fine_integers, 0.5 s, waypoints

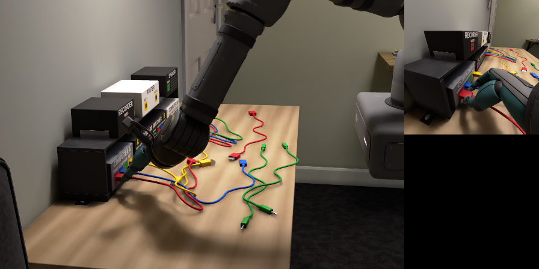R 602 54 802, 71 -5 -70, -1 -100 5, 5, tips 10 28 103, 13 53 106, 6 37 53. Base. Camera 283 1009 1165, 17 -95 -28, -98 -17 -1
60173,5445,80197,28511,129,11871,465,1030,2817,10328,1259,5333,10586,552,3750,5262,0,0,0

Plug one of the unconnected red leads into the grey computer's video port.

60995,5578,80193,28510,287,11997,0,1701,5799,8870,1976,1823,8657,549,3758,5263,2,-5,1
